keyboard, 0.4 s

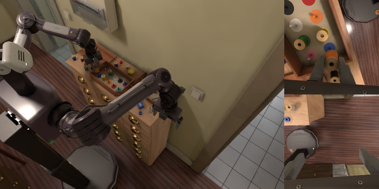R 91 808 410, 0 100 0, 81 0 -59, 110. L -334 979 895, 0 100 1, -92 0 -39, 25. Base. Camera 1087, -2 83 56, 100 2 0

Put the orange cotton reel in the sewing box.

L> d62 f4 s46 e9 x3
